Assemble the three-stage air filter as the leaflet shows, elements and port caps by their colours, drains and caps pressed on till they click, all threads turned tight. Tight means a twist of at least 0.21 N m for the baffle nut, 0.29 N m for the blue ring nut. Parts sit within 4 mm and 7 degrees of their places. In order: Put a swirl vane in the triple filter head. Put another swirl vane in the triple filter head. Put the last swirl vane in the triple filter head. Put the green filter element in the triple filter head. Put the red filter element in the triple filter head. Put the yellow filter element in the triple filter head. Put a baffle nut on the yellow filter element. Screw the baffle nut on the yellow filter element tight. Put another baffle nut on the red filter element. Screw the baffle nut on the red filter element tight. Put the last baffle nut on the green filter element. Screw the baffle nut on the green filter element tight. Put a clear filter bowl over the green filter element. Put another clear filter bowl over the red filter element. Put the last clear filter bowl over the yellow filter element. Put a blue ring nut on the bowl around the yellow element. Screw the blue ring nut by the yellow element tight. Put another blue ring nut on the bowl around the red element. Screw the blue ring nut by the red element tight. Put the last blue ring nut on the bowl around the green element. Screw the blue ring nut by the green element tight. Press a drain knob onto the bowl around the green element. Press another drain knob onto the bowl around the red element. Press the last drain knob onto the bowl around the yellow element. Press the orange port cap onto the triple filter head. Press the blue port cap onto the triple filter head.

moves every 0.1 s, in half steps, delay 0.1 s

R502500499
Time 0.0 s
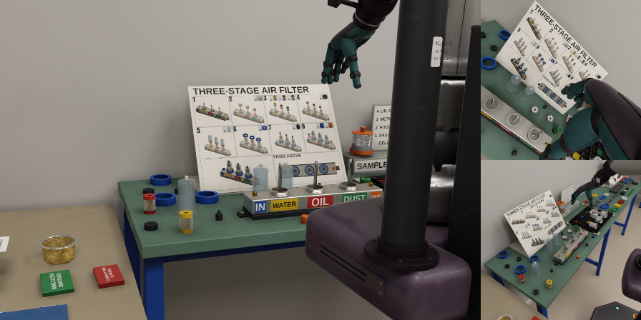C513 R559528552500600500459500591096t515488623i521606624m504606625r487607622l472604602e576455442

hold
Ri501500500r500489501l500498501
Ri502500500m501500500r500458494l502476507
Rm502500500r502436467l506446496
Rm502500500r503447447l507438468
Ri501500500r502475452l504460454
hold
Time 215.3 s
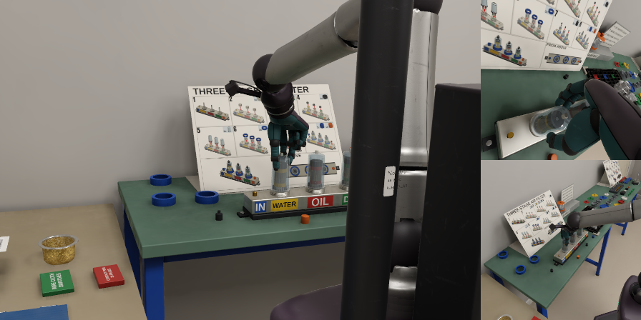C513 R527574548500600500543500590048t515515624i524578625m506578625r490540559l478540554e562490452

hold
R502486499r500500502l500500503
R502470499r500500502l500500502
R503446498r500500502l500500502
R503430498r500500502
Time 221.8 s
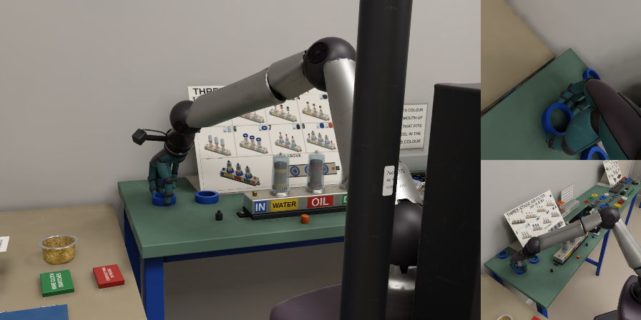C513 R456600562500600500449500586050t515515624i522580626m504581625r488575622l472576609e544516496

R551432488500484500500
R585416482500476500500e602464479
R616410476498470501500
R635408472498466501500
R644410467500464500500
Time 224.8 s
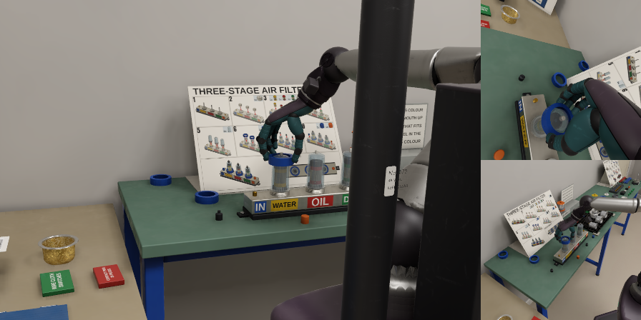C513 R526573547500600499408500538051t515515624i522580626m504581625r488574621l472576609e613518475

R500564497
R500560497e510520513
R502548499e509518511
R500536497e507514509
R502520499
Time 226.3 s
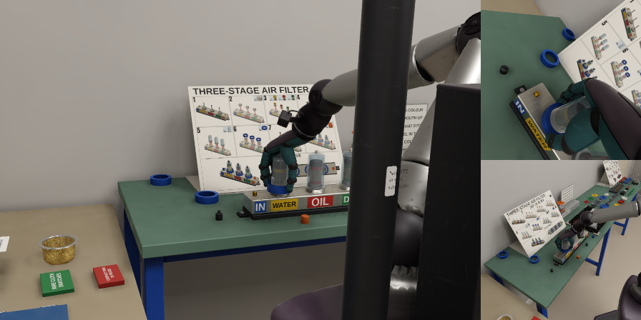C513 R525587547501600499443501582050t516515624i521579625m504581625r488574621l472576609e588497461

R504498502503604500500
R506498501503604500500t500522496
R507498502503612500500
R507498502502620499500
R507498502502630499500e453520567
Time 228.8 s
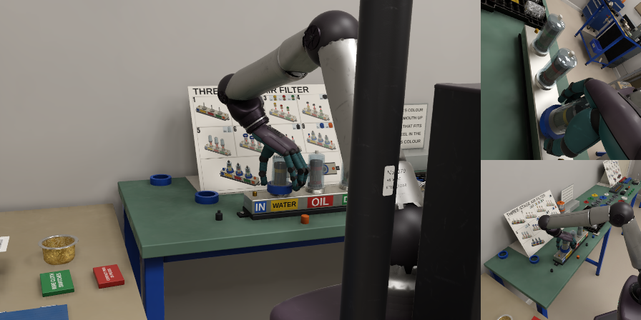C513 R527587549500600500599500486065t515506624i521586625m504587625r487586622l472589609e543502478

R496498498502360499500
R496498498502358499500
R496498495502358499500e566458409
R498498494500360500500
R498498494500366500500
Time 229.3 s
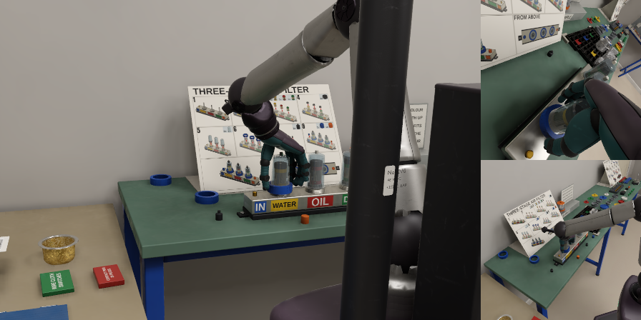C513 R526587549500600499568501573064t515507624i521586625m504587625r487586622l472589609e555492461

R498496494503374500500
R498496494504388502500
R501496494504400502500
R503496498504410502500
R504496499502416503500e566506510
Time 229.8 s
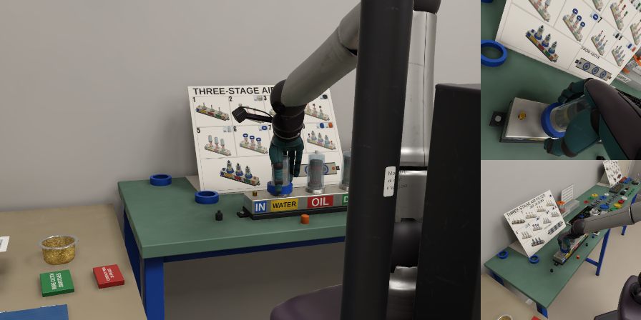C513 R525587547501600498493502600064t515507624i521586625m504587625r487586622l472589609e563490452

R506498501501418502500
R504496502501410502500
R503494500501400504500e647550566
R503492498501388504500
R506490498502376506500
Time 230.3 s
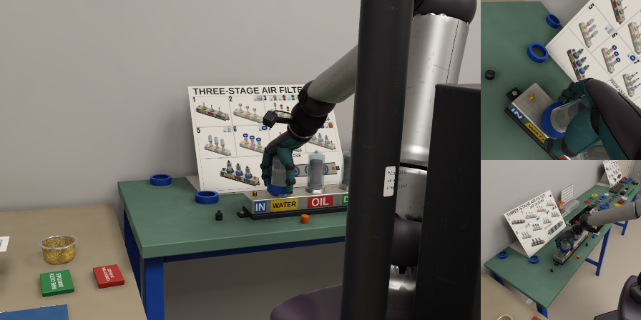C513 R525588547502600499436502577064t515507624i521586625m504587625r487586622l472589609e585496461

R506490498501368504500
R507496499501362504500
R507500499498372504500t500505500i500495500m500495500r500495500l500495500
R507504499498392504500
R506502498497424502500t500505500i500495500m500495500r500495500l500496500
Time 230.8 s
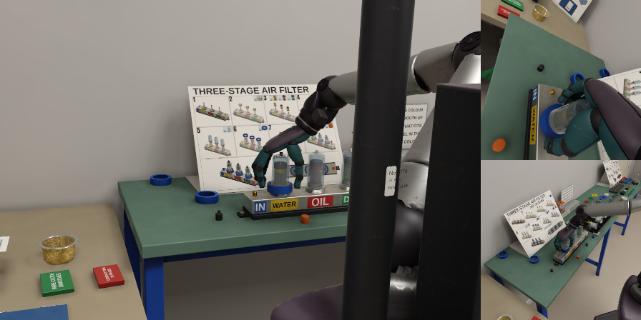C513 R526587547501600501400501499060t515509624i521584625m504584625r487584622l472585610e606519483

R503502498498456501500t500505500i500495500m500495500r500495500l500496500
Ri500495500m500495500r500495500l500496500
Rt500503500i500498500m500499500l500495500
Rt500511499i500495500m500499500
Rt501520497i500491499m501496499r500499500
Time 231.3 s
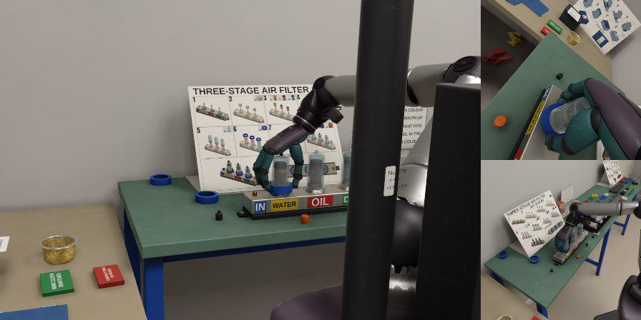C513 R526587547500600500404500473053t515512624i521580625m504581625r487577622l472579609e605524489

Rt501522497i500489499m501494499
Rt501522496i500487498m501492498r500497500l500498500
Ri499486498
R498500497t500521496i499486498m500491499
R496500495m500492499
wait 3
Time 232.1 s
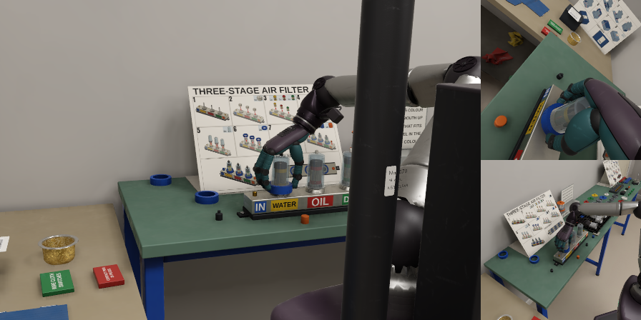C513 R526587547500600500404500473051t515514624i521579625m504580625r487574622l472576609e605524489

R496500498500522500500t502533492i499482497m501490498
R496500498500548500500t503540489i499479496m501488498
R496500498500586500500t503541487i499478495m501487497r500499500l500499500
R494500499500618500500
R494500499500638500500t503541487
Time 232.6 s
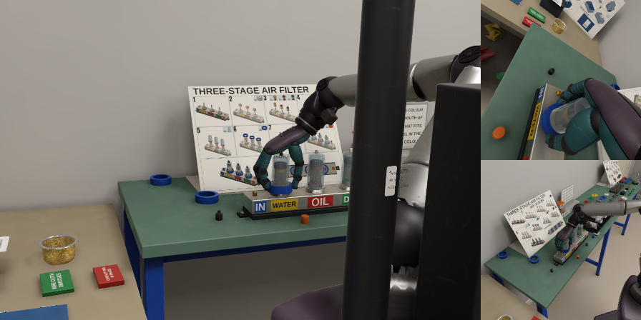C513 R526587547500600500401500510049t515515624i521578625m504580625r487574622l472576609e604514479

R494502502500644500500
R497502502503632500500r500494499
R497502502503616500500
R500502503503600500500
R501500502503592500500r501499500
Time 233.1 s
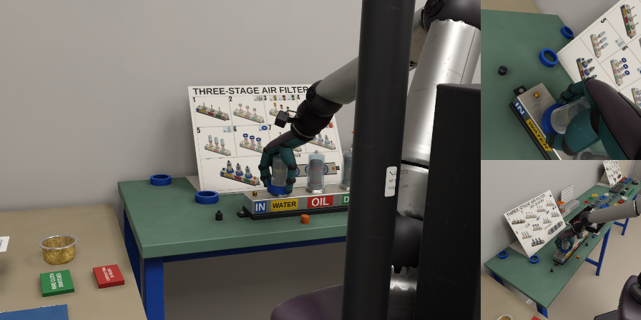C513 R525587547501600499444501583049t515514624i521578625m504580625r487572622l472575609e578493458

R501500502503586500500
R501500502503584500500
R501500502501584502500r500497499
R503500500501588502500
R504500502502602499500r500495499
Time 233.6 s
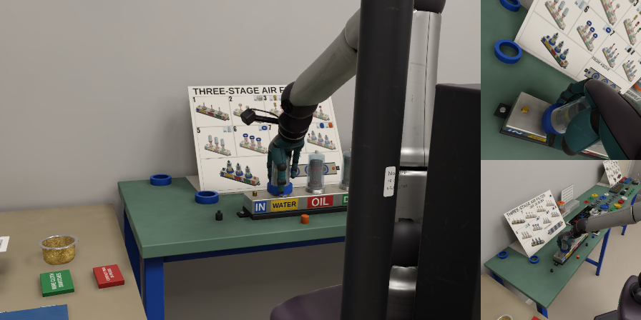C513 R525587548499600499498501600049t515516624i522579625m504581625r487573622l472575609e561490452

R505500504502618499500e454512545
R505500504503634498500
R507500502503644498500
R508500501502650496500
R507500499500652497500i499477495m501485497r501497499
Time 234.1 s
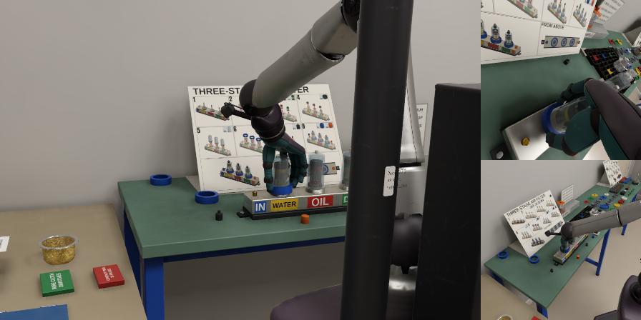C513 R525587549499600500576501565049t516515624i522579625m504581625r487572622l472575609e550494464

R509500498499652498500e436560603
R509500495499652498500e446566600
R508500494499652498500e456568597
R508500494497650500500m500486497r501496499e469568590
R507500492497632500500e482558575
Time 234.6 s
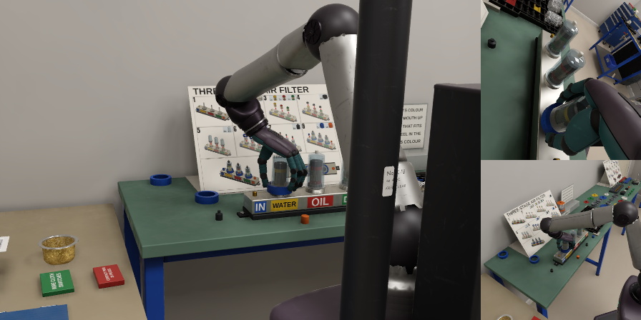C513 R526587549499600501594501467049t517515624i522579625m504580625r488572621l472575609e540505482

R505500494497606500500t501533492i498481497m500489498e493546556
R505500494497568500500t500513498i499493499m501496499r500499500
R504500495497532500500t500499500i500501500m501501500r500501500l500501500
R502500496497508500500t500498500i500503500m500503500r500504500l500503500
R500500497497490500500t500497500i500505500m500506500r500506500l500506500
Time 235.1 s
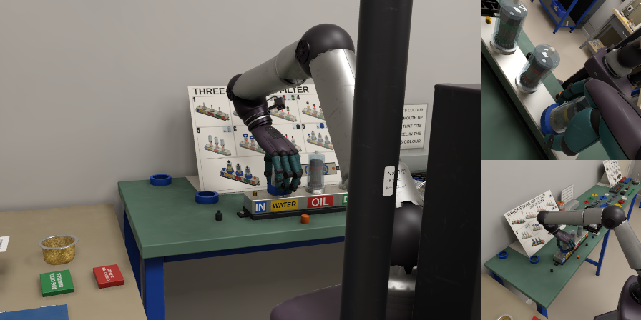C513 R527587548500600500569500428054t517512625i522580625m504581625r488573621l472576609e539511489

R500498497500470500500t499491499i500510500m500510500r500513500l500512500
R502496499500448500500t498492499i499506500m500505500
R500494500500418500500t498496500i499502500m500501500r500508500
R498494501500388500500t499501500m500497500
R496496501500368500500t500503500e528444428
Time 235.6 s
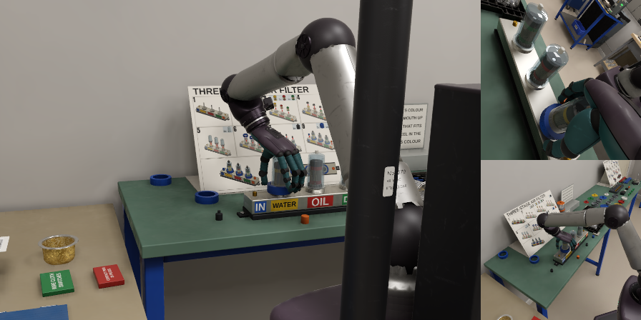C513 R527587548500600500592500461067t515505624i521587625m504587625r488586621l472588609e539507483

R497496500500358500500t500503500
R496496498502354499500
R496498498502352499500
R496498495502352499500
R496498495502354499500
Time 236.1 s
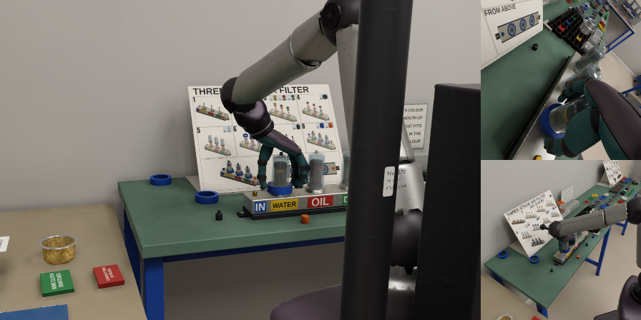C513 R526587549500600499583501556064t515508624i521586625m504586625r488586621l472588609e549495466

R498498494502360499500
R498498494501366502500
R499498493501378502500
R501496494501394502500
R502496496504408502500
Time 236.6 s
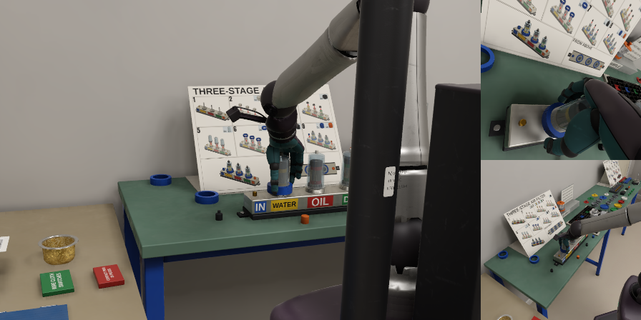C513 R525588547500600498508502600064t515508624i521586625m504586625r488586621l472588609e559490452

R504496499504416502500e553500500
R504496499504418502500
R506496501501416502500
R503496500502412503500
R503496500500400503500
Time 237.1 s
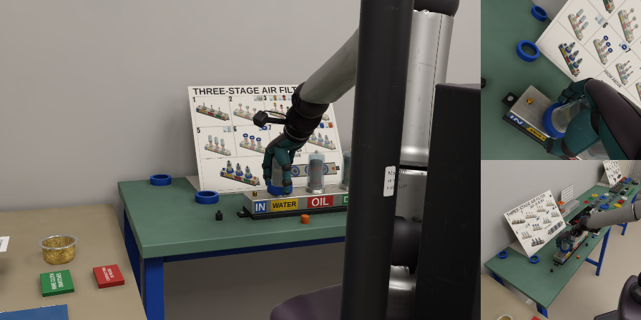C513 R525588547502600499451502587064t515508624i521586625m504586625r488586621l472588609e572491455

R503494498501384504500e661572588
R504492499499368506500
R507492499499358506500
R510494500499368506500t500506500i500495500m500495500r500495500l501496500
R510500500501388504500
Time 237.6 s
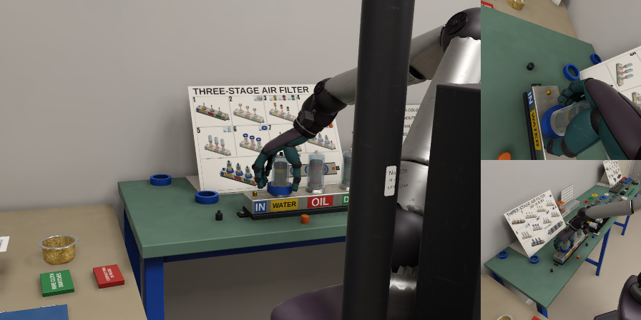C513 R525587547501600500402501519062t515508624i521586625m504585625r488586621l472587610e600509475

R507502499500420503500t500506500i500495500m500495500r500495500l500496500
R503502498498452501500t499499500i500495500m500495500r500495500l500497500
Ri500495500m500495500r500495500l500496500
Ri500495500m499500500r500495500
Rt500502500i499500500m499500500r500495500l500495500
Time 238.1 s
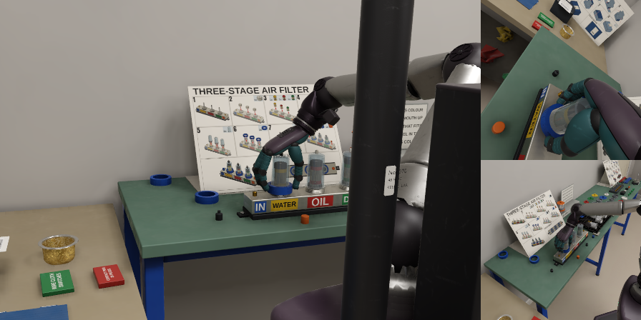C513 R526588547500600500401500483055t515509624i521578625m504579625r488577621l473581610e603518485

Rt501517499i499493499m500496499l500495500
Rt502532494i499485497m501491498
Rt503541489i500479495m501488497
R499498498500504500500
R499498498500524500500t502540489i499477495m501485497r500497500l500498500
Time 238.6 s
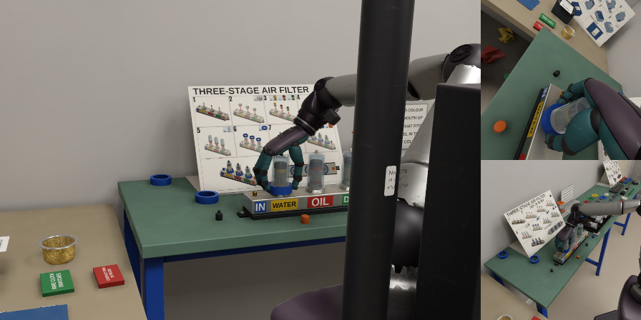C513 R526588547500600500401500483049t516514624i522578625m504580625r488574621l473576610e603518485

R497498500500550500500
R496498498500586500500t502539488
R494500499501614502500t502540488r500495499
R496500501502634499500
R497502502502640499500
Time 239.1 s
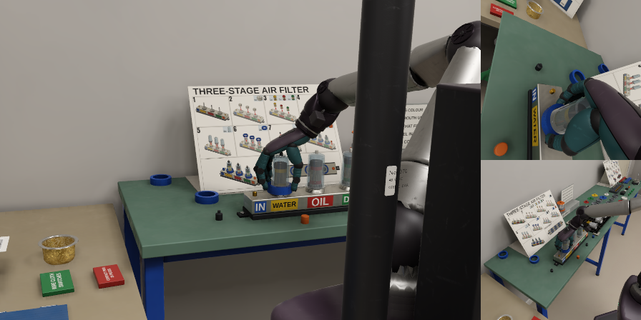C513 R525588547501600499408501539049t516514625i521577625m504579625r487572621l473574610e596504470

R498500501503628500500
R501500502504610502500
R503500500503594500500
R503498500501586502500
R502498499500582500500
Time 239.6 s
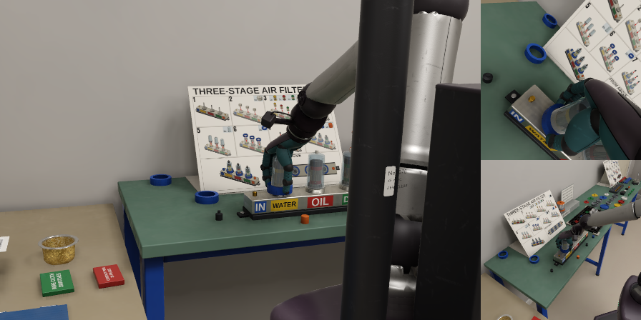C513 R525588548500600499461501592049t515514624i521577625m504579625r487572621l473574610e568491454

R502498499500580500500
R503500500502582499500
R503500500502590499500
R506500501500604497500
R506500501500618497500e454514548
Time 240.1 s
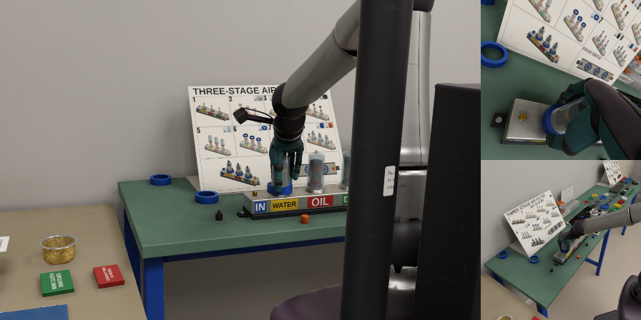C513 R525588548498600499519501598049t515515624i522578625m504580626r487572622l473574610e557490453

R506500501502632496500
R507500499502640496500
R507500499499646496500
R508500497498648497500
R506500495499650498500
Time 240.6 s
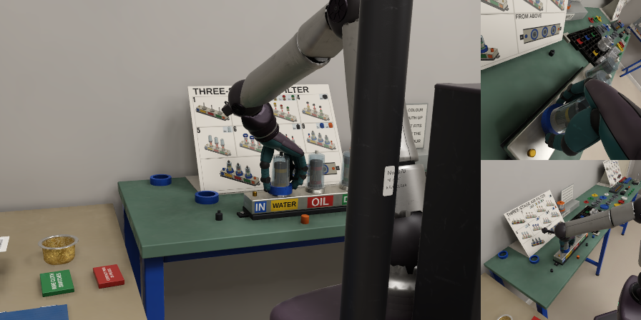C513 R526588549499600500591501541049t516514624i522578625m504579626r487572621l473574610e545496468

R506500495499648498500e446566597
R505500494499648498500e459568595
R505500494497642500500e476566587
R504500492497622500500
R502500493497596500500t500529494i499483497m500489498
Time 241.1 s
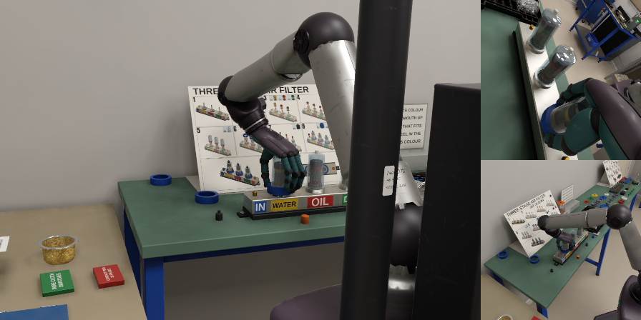C513 R527588549500600501584500446049t517514624i522578625m504579626r487571621l473574610e537508485

Rt500509499i500495499m500497499r500499500
Rt500499500i500501500m500502500r500502500l500501500
R500498497500502500500t500497500i500504500m500504500r500504500l500504500
R500498497500486500500t499495499i500505500m500506500r500508500l500507500
R500496500500464500500t498492499i499510500m500508500r500514500l500512500
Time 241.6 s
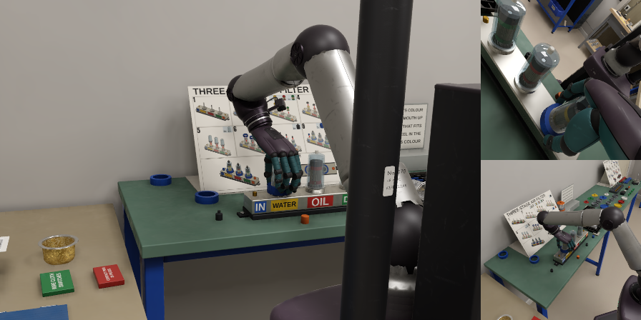C513 R527588548501600500570500429057t518510624i522581625m504583626r487575621l473578610e537511488

R500494500501440502500t498494500i499506500m500504500l500510500
R500494500501408502500t498498500i499503500l500507499
R500496500500382500500t499502501i500499500
R498496501500364500500i500499500e531442426
R496498501500354500500t500502500l500501500
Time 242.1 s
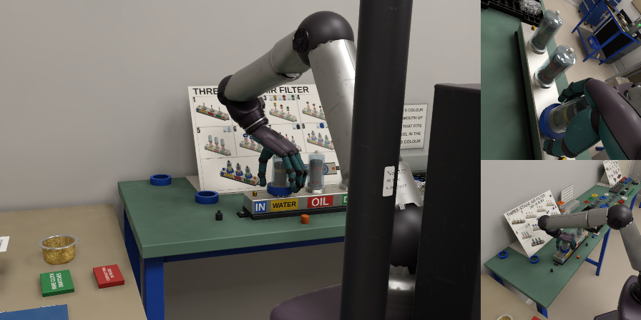C513 R526588548499600500598501482066t515506625i521587625m504587626r487586621l472588609e538503478

R497496500502352499500
R496498498502350499500
R496498495502350499500
R495498494502352499500
R497498492502362499500
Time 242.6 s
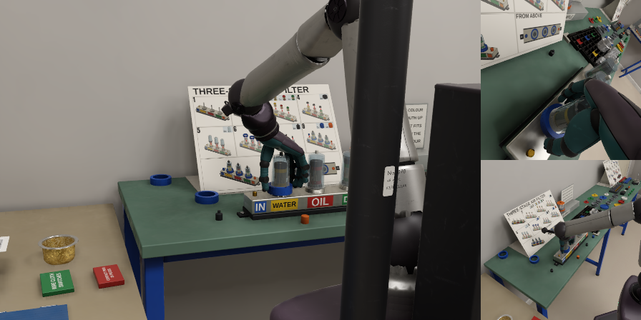C513 R525588549500600499567501575064t515507624i521586625m504587626r487586621l472589609e550493460

R499498493503372500500
R499498493503386500500
R502496496503400500500
R502496496503412500500
R504494499504418502500
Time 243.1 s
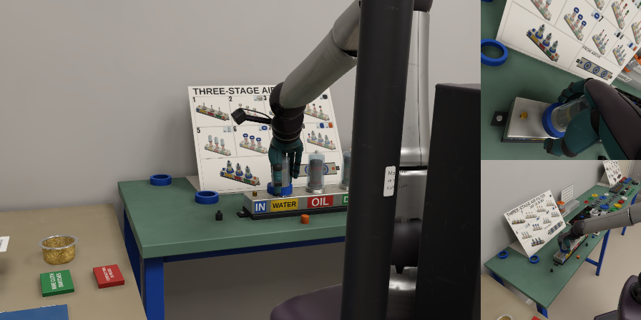C513 R525588547501600498495502600064t515507624i521586625m504587626r487586621l472589609e559490451

R504496499502422503500e562504515
R504496502502420503500
R503496500501418502500
R503496500501406502500
R503494498500386503500
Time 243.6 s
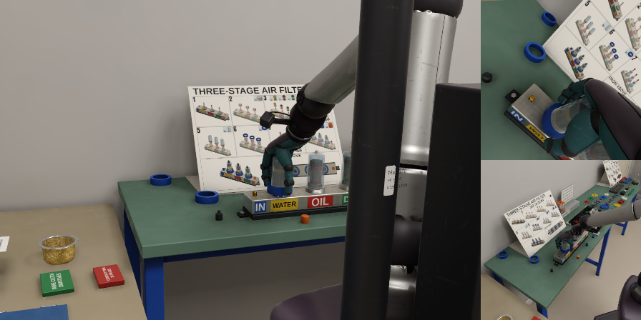C513 R525588547502600499442502581064t515507624i521586625m504587626r487586621l472589609e574492457

R503494498501368504500e655584602
R506494498499358506500
R509496498501364504500t500505500i500495500m500495500r500495500l500495500
R510500500501384504500
R507502499500414503500t500505500i500495500m500495500r500495500l500496500
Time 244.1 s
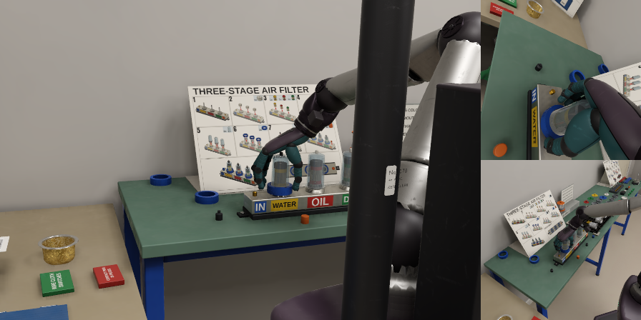C513 R526587547501600501400501505058t515510624i521583625m504583626r487583621l473584609e598509478

R503502498498448501500t499500500i500495500m500495500r500495500l500496500
Ri500495500m500494500r500495500l500495500
Ri500495500m500494500r500495500
Rt500501500i500499500m500499499r500495500l500495500
Rt501516499i500494499m500497499
